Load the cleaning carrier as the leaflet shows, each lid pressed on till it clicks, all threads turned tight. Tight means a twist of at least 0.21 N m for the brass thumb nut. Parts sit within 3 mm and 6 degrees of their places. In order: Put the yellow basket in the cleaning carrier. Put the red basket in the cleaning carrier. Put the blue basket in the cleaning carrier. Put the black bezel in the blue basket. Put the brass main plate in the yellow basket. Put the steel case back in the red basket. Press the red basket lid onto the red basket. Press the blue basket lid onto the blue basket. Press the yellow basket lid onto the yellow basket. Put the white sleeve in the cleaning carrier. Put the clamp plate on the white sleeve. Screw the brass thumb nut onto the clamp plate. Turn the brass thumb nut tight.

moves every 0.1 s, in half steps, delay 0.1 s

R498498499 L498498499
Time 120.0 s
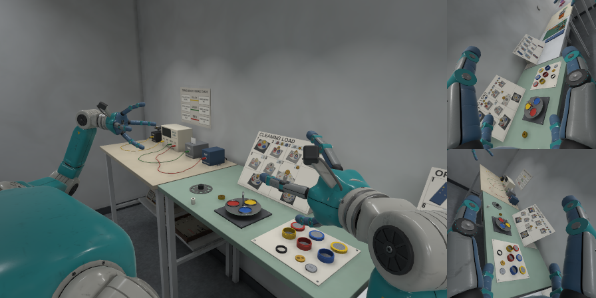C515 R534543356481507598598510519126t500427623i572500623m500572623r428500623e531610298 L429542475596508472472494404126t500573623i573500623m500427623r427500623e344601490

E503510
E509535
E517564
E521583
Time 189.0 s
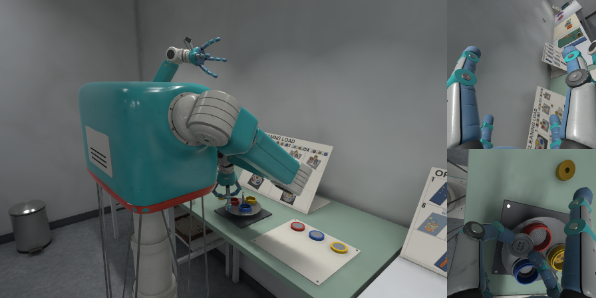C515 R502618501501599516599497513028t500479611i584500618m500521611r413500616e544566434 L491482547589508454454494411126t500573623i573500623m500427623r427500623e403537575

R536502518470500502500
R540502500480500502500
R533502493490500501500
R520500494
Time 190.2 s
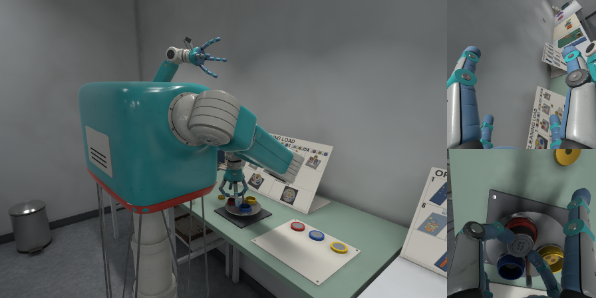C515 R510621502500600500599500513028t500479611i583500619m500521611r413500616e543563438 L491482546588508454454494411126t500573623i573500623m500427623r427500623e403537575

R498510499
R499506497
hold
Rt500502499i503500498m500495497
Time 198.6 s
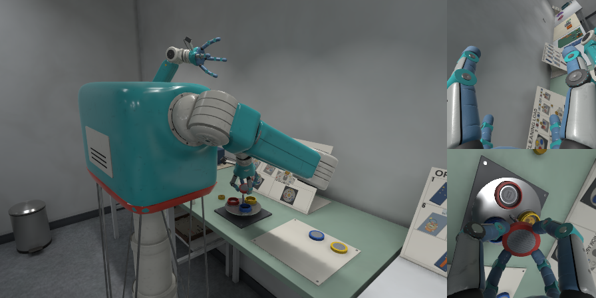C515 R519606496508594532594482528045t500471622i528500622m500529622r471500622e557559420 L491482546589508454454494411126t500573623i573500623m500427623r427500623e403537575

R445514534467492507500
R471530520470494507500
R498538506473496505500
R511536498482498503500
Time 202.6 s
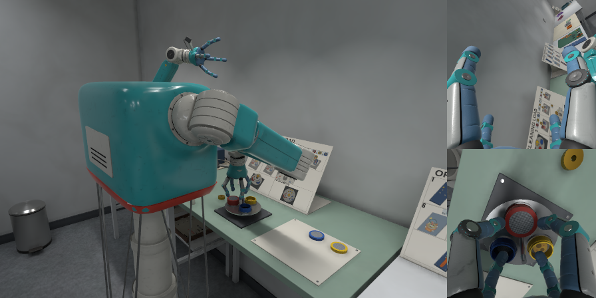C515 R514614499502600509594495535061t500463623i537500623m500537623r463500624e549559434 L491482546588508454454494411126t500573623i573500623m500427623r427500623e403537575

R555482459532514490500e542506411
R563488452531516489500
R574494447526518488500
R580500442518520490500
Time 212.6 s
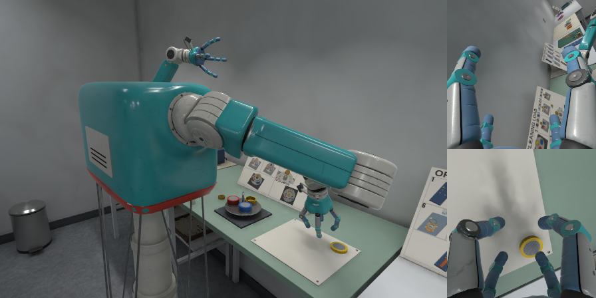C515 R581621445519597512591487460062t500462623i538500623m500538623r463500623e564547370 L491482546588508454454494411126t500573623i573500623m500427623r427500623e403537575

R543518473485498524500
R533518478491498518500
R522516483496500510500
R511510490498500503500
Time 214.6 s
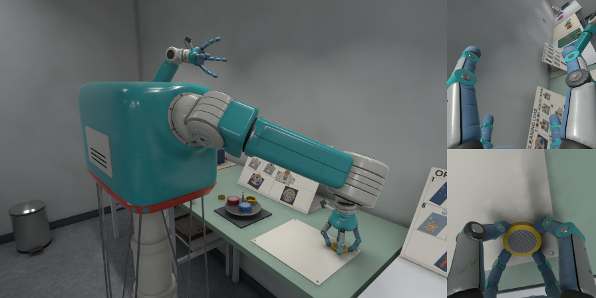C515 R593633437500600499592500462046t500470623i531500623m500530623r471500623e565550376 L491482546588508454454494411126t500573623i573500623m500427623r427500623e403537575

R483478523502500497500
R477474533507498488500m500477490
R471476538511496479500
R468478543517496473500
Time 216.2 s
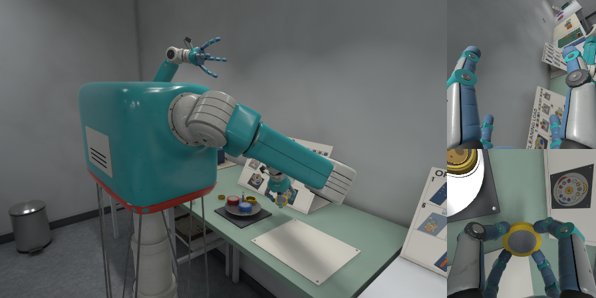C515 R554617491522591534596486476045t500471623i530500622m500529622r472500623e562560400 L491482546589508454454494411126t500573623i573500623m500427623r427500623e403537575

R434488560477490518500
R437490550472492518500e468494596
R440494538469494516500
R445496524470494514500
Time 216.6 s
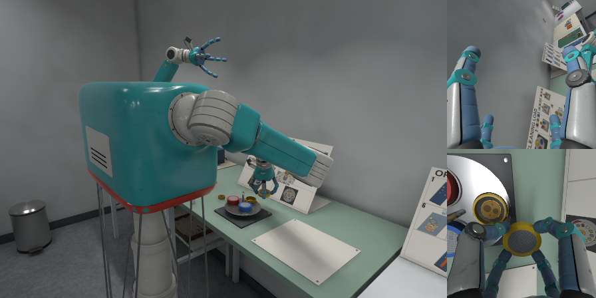C515 R539615503508598518599495484045t500471623i530500622m500529622r472500623e557559421 L491482546589508454454494411126t500573623i573500623m500427623r427500623e403537575

R451498514474496512500
R460500500481498507500
R468502491491498504500
R482500491
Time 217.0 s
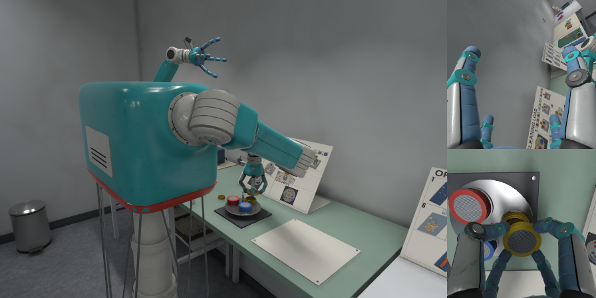C515 R529615505500600500599500487045t500471623i530500622m500529622r472500623e549557435 L491482546588508454454494411126t500573623i573500623m500427623r427500623e403537575

hold
R498498499
hold
R498500499
R498508499
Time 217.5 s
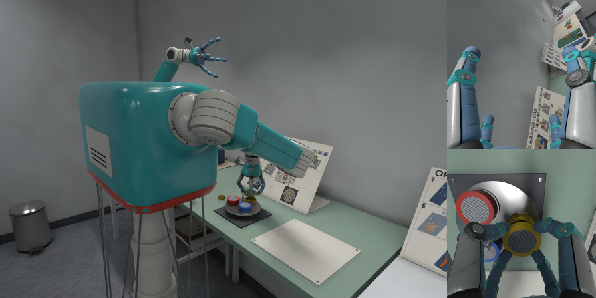C515 R528616504500600500599500487045t500471623i530500622m500529622r472500623e549558435 L491482546588508454454494411126t500573623i573500623m500427623r427500623e403537575

R498516499
R498516499
R499514497
R499510497
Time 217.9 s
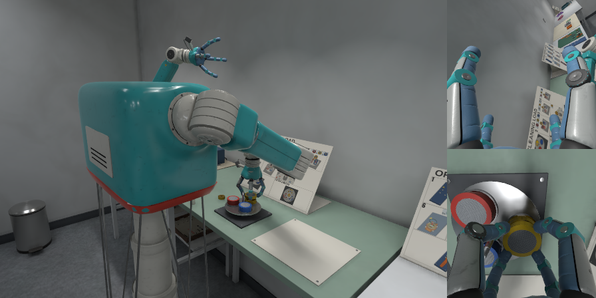C515 R528619504500600500599500487045t500471623i530500622m500529622r472500623e549559435 L491482546588508454454494411126t500573623i573500623m500427623r427500623e403537575

R498508499
R498508499
R498510499
R498512499
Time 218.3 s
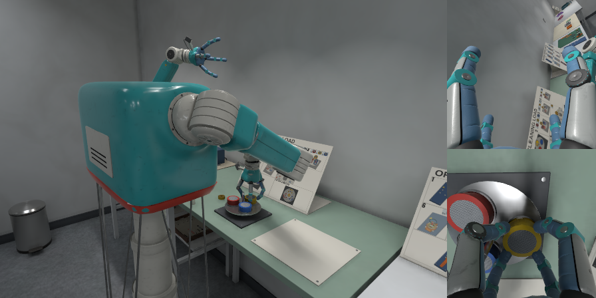C515 R528622504500600500599500487044t500471623i530500622m500529622r472500622e548560435 L491482546588508454454494411126t500573623i573500623m500427623r427500623e403537575

R498514499
R498518499
R499520497
hold
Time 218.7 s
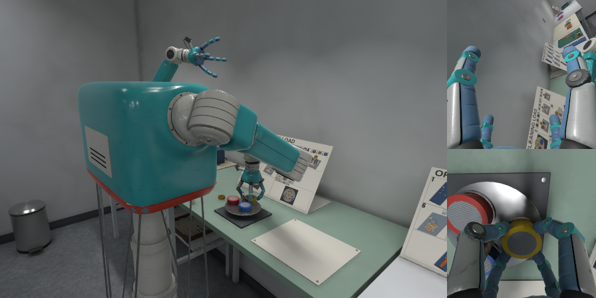C515 R528622504500600501599500487044t500472622i529500622m500529622r472500622e548560435 L491482546588508454454495411126t500573623i573500623m500427623r427500623e403537575

hold
R498508499
R498500499t500512496i483500495m500483495r518500494
R498496499t500504499i494500499m500494499r506500499
R498494499t500499500i501500500m500501500r499500500
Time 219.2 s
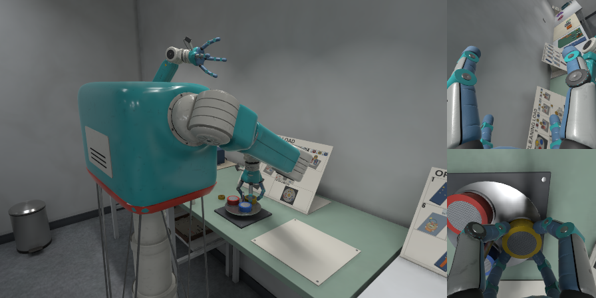C515 R528622504500600500599500487044t500471622i529500622m500529622r472500622e548560435 L491482546588508454454494411126t500573623i573500623m500427623r427500623e403537575

R498494499t500498500i502500500m500502500r498500500
Rt500497500i502500500m500502500r497500500
Rt500496500i503500500m500503500r497500500
Rt500495500i504500500m500505500r495500500
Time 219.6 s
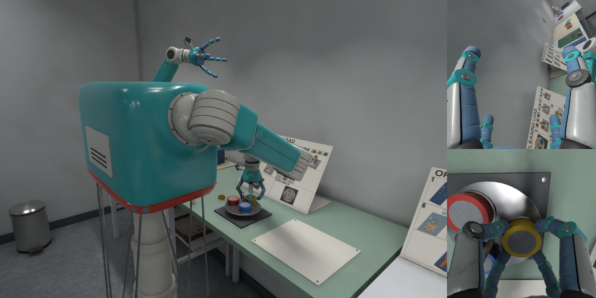C515 R528622504500600500599500487050t500468623i532500622m500532622r468500623e548560435 L491482546588508454454494411126t500573623i573500623m500427623r427500623e403537575

Rm500504500
R501492498 L497500498t500496500i496500500m500504500r504500500
R502476497r498500500 L496510495502498508500t500488500i488500500m500512500r512500500
R504458493506500499500 L492524490505496518500t500488500i488500500m500512500r512500500
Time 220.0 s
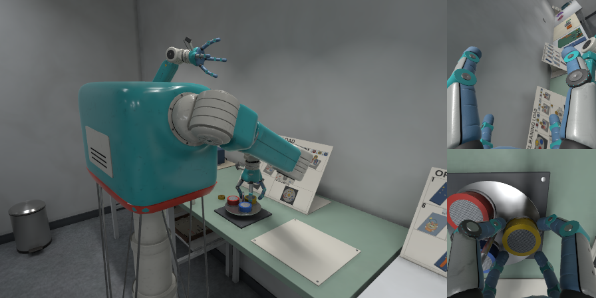C515 R528621504500600500599500487059t500464623i536500623m500536622r464500623e548560435 L491483546588509454455494411126t500570623i570500623m500430623r430500623e403537575

R511448486516500494500e529492466 L490538486507494526500t500490500i489500500m500511500r511500500
R520448480525500490500e536496447 L487548483507492530500t500493500i489500500m500511500r511500500
R531452470532502487500e541496431 L486550481507490533500t500495500i489500500m500511500r511500500
R539456461531502484500m500500501e541494420 L487554483509488534500t500495500i489500500m500511500r511500500
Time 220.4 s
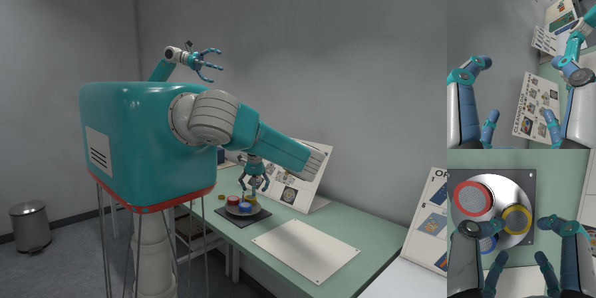C515 R533609500507598518599496486059t500464623i536500623m500536622r464500623e557557424 L489494543586532461463489408097t500556624i554500624m500446624r446500624e396531576

R552460452530500483500 L487556483509488534500t500495500i489500500m500511500r511500500
R560466446526500481500 L486558481509486534500t500493500i489500500m500511500r511500500
R569474440516502482500 L486558481509486534500t500492500i488500500m500512500r512500500
R573480437505502484500i501500501 L486560481509484534500t500491500i488500500m500512500r512500500
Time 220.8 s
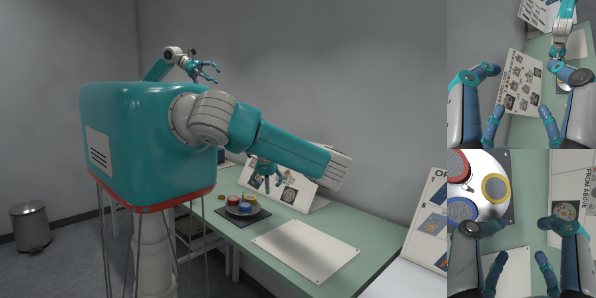C515 R546602489520591535598485484059t500464623i536500623m500536623r464500623e564554404 L486508540578556473476488404077t500549624i541500624m500459624r459500624e392524576

R576488437497502486500 L487562483509482531500t500491500i488500500m500512500r512500500
R577492438493504489500 L488564481509482531500t500490500i487500500m500513500r513500500
R576496437490504489500 L485568479509482531500t500488500i488500500m500512500r512500500
R576500437490504489500 L485570479508480529500t500487500i494500500m500506500r506500500
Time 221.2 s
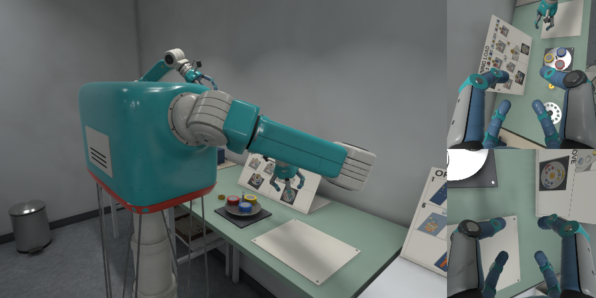C515 R564600475529591531595475483059t500464623i537500623m500536623r464500623e568547389 L483523536565575488492490401051t500537624i527500624m500473624r473500624e394519576

R571502441492502490500 L486568481507480530500t500487499i495500499m500505499r505500499
R565504446494502494500 L486566481503482533500t500496499i493500498m500507498r507500498
R550504458497502498500 L488564481500482533500t500487495i477500490m500523490r523500490
R535502470 L489562484500484533500t500498499i497500499m500503499r503500499
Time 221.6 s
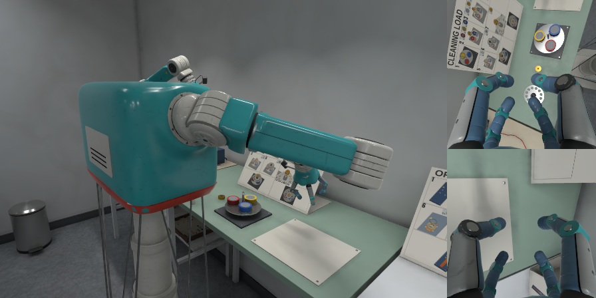C515 R578601463534590527594470483059t500464623i537500623m500536623r464500623e568542378 L479539533546589498509493401030t500525622i518500621m500482621r482500621e403518577

R518500483 L488560485497484534500t500488496i487500494m500513494r513500494
L488562485497482534500t500502502i511500504m500489504r489500504
L487568483499482532500t500500501i501500501m500499501r499500501
L488574481497480531500t500504503i511500504m500489504r489500504
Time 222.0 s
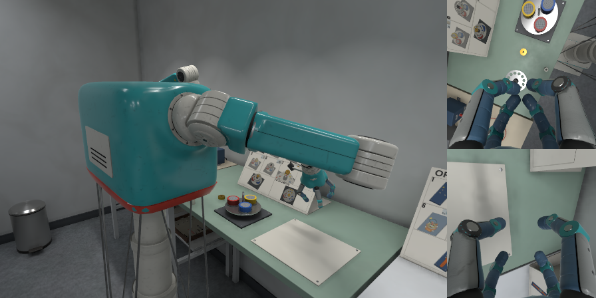C515 R580601461534590526594470482059t500464623i537500623m500536623r464500623e568541376 L476554530522598502524496403023t500520622i515500621m500485621r485500621e414522576

L486584481496476528500
L482592479497474524500i506500502m500494502r494500502
L482596477495474518500
L481600478495474511500
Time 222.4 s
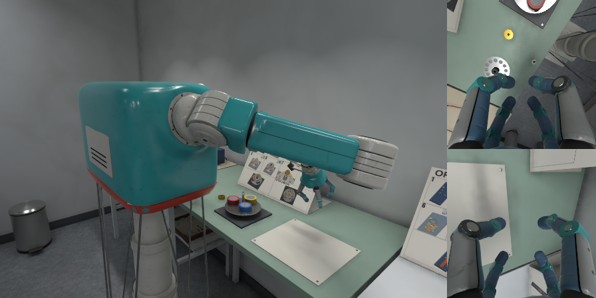C515 R580601461534590526594470482059t500464623i537500623m500536623r464500623e568541376 L473572526504600501540500408030t500522623i521500623m500479623r479500623e419529575

L482602479497474505500
L482600479499474502500
L482600479501472498500
L484600480501472498500
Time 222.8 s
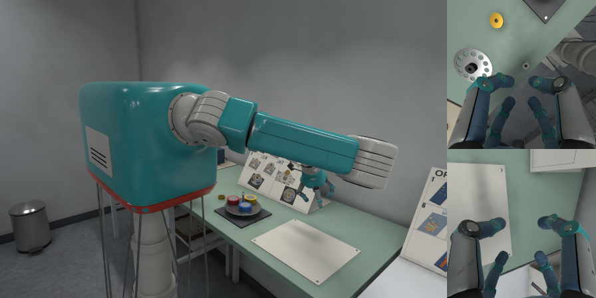C515 R580601461534590526594470482059t500464623i537500623m500536623r464500623e568541376 L469598521500600500560500420031t500522623i522500623m500478623r478500623e417548571

L486596484499474497500
L489588488499478497500
L491570492500484500500
L496548495499492502500
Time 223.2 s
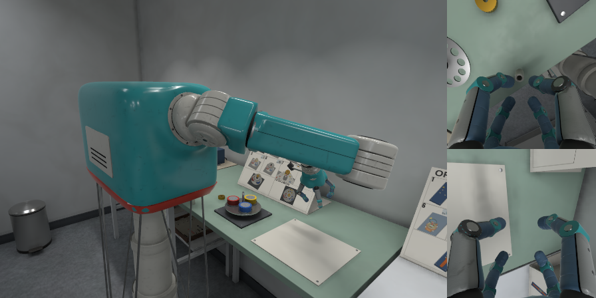C515 R580601461534590526594470482059t500464623i537500623m500536623r464500623e568541376 L467616518501600500572499431031t500522623i522500623m500478623r478500623e413558567

L499524497
R500498500
hold
hold
hold
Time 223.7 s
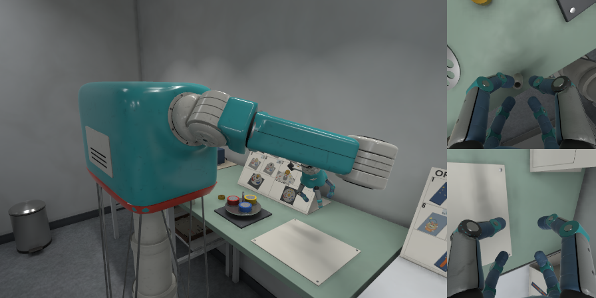C515 R580602461534590526594470482059t500464623i537500623m500536623r464500623e568541376 L467621518500600500573500432031t500522623i522500623m500478623r478500623e412562566

hold
L498496499
L498494499
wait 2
L498498499
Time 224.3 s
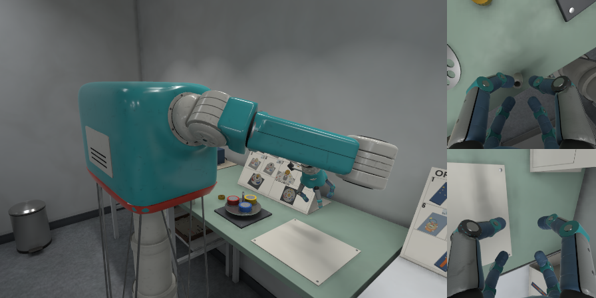C515 R580602461534590526594470482059t500464623i537500623m500536623r464500623e568541376 L467621518500600500573500432031t500522623i522500623m500478623r478500623e412561566

hold
L494502501
L489510510
L489516510
L494518506
L497518501
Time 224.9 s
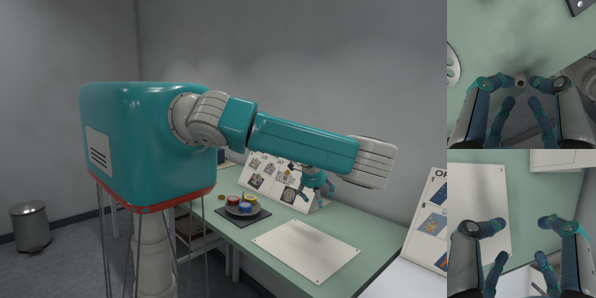C515 R580601461534590526594470482059t500464623i537500623m500536623r464500623e568541376 L465623519500600500573500432031t500522623i522500623m500478623r478500623e410562566

L498522499
L498522499500498500500t500495500i495500500m500504500r505500500
L500518500
L500510500t500495500m500505500
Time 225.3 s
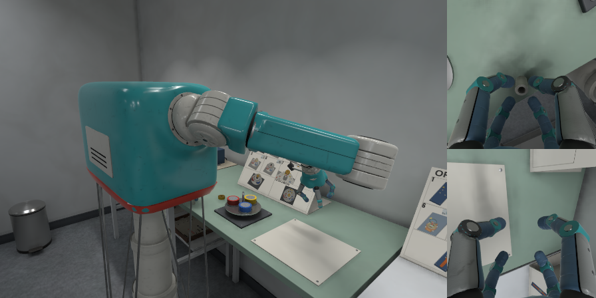C515 R580602461534590526594470482059t500464623i537500623m500536623r464500623e568541376 L465629520500600500574500433027t500520623i520500623m500479623r480500623e409564565

Lt500495500i495500500m500505500r505500500
Lt500495500i495500500m500505500r505500500
Lt500495500i495500500m500505500r505500500
Lt500495500i495500500m500505500r505500500
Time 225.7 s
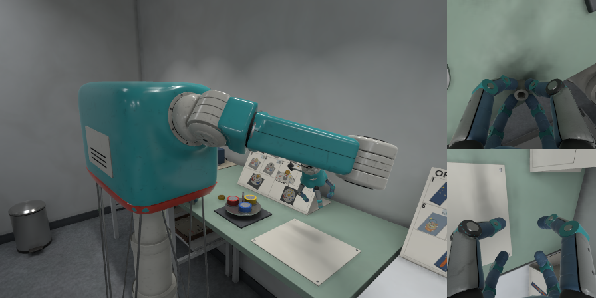C515 R580602461534590526594470482059t500464623i537500623m500536623r464500623e568541376 L465630520500600500574500433017t500515623i516500623m500484623r484500623e409564564

Lt500498499i497500499m500503499r503500499
L498498499t500495497i492500496m500508496r508500496
L506494494t500492494i487500492m500513492r513500492
L521484490t500491495i487500492m500514492r513500492
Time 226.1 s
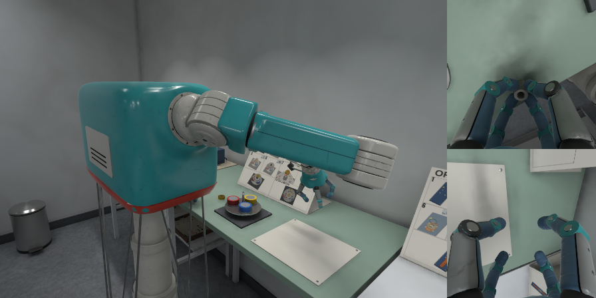C515 R580602461534590526594470482059t500464623i537500623m500536623r464500623e568541376 L465630520500600500574500433015t500513624i514500624m500485624r486500624e409564564

L532476487503500492500
L536474485505496482500i488500494r512500494
L538472481504494474500m500512494
L542468479505494470500
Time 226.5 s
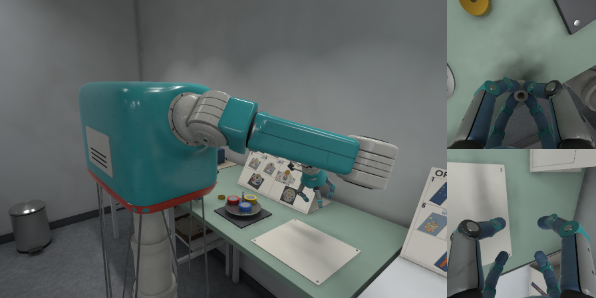C515 R581602461534590526594470482059t500464623i537500623m500536623r464500623e568541376 L471626517507600502575496433013t500512623i513500622m500487623r487500622e413565563

L553462477504494467500
L562458473500492469500
L569454470496490476500
L574452469494490487500
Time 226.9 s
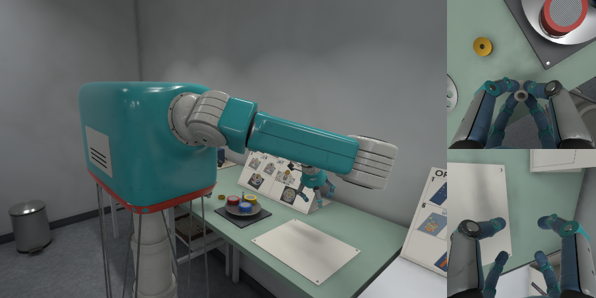C515 R580601461534590526594470482059t500464623i537500623m500536623r464500623e568541376 L483618512529595505575480437013t500512623i513500623m500487623r487500623e417567561

L579452469494492501500
L579452469493492515500
L573456471494492525500
L565462475495492530500
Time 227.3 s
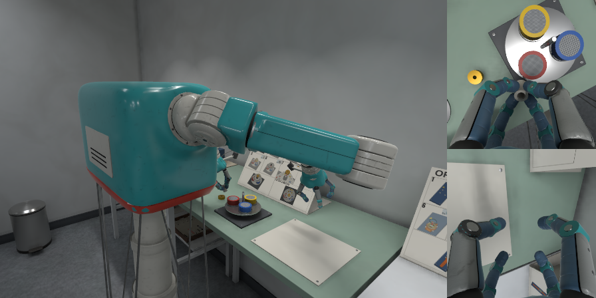C515 R580602461534590526594470482059t500464623i537500623m500536623r464500623e568541376 L503607505527596502581479445013t500512623i513500623m500487623r487500623e440564553

L556468479495492530500
L548474481496494528500
L538482484501496522500
L530490486501498513500
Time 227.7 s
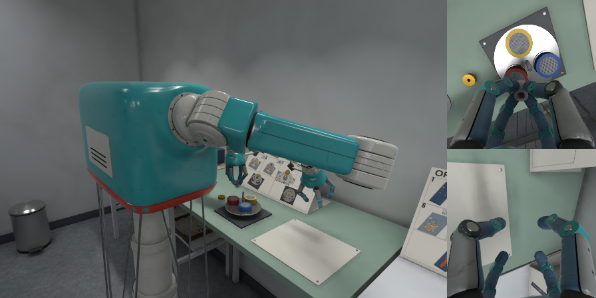C515 R580602461534590526594470482059t500464623i537500623m500536623r464500623e568541376 L513602501507600500586494449013t500512623i513500623m500487623r487500623e453558545

L520496491
L508498495
L501496498500500500500
hold
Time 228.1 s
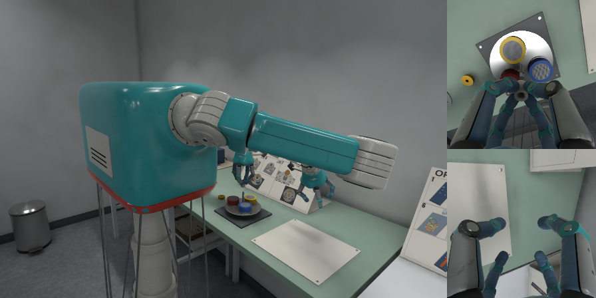C515 R580602461534590526594470482059t500464623i537500623m500536623r464500623e568541376 L518601499501600500586500450013t500512623i513500623m500487623r487500623e459555540

L498498499
hold
hold
L497498501
hold
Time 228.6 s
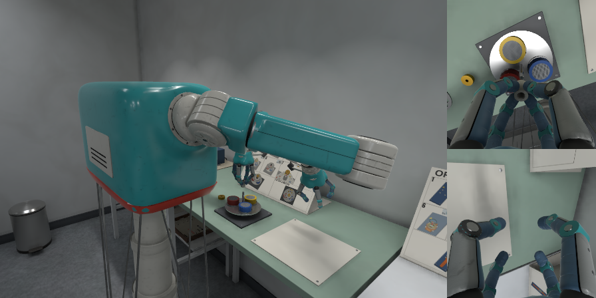C515 R580602461534590526594470482059t500464623i537500623m500536623r464500623e568541376 L518601499500600500587500450013t500512623i513500623m500487623r487500623e459556540

L498498499
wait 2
L499512497
L502526497
L501522498
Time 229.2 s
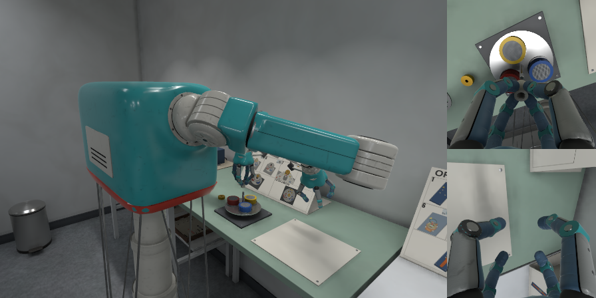C515 R580602461534590526594470482059t500464623i537500623m500536623r464500623e568541376 L518602499500600500587500450013t500512623i513500623m500487623r487500623e459556540

L498512499
L498510499
L498512499
L498516499
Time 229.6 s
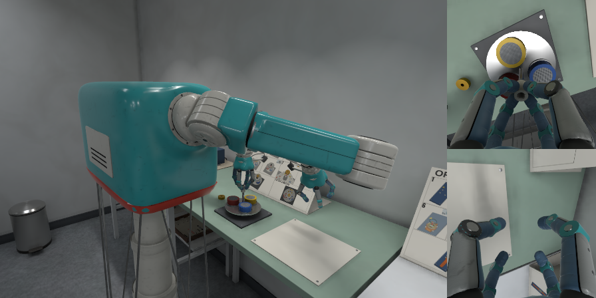C515 R580602461534590526594470482059t500464623i537500623m500536623r464500623e568541376 L518607498500600500587500450013t500512623i513500623m500487623r487500623e458558539

L498520499
L498526499
L499530497t500494497i491501496m500509496r509501496
L499530497t500498499i497500499m500503499r503500499
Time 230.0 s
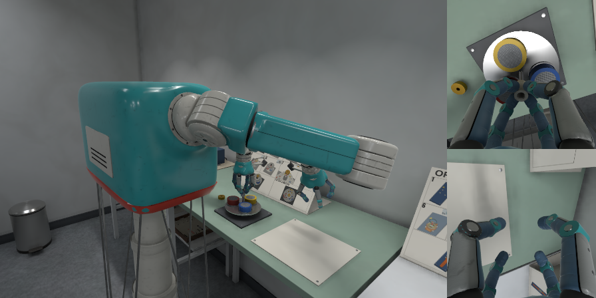C515 R580602461534590526594470482059t500464623i537500623m500536623r464500623e568541376 L518613498500600500587500450013t500512623i513500623m500487623r487500623e458560538

L500528500t500501500i501500500m500499500r499500500
L500516500t500502500i502500500m500498500r498500500
Lt500503500i503500500m500497500r497500500
Lt500504500i504500500m500496500r496500500
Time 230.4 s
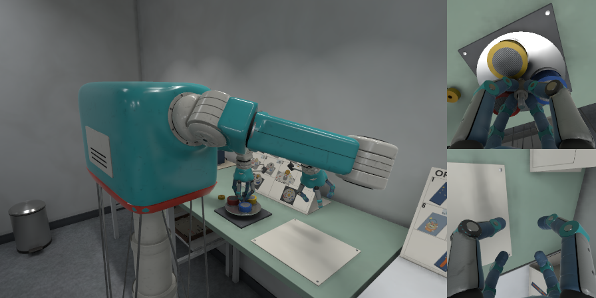C515 R580602461534590526594470482059t500464623i537500623m500536623r464500623e568541376 L518618498500600500587500450017t500514623i515500623m500484623r485500623e457562537

Lt500505500i504500500m500496500r496500500
Li504500500r496500500
hold
L498496499t500501500
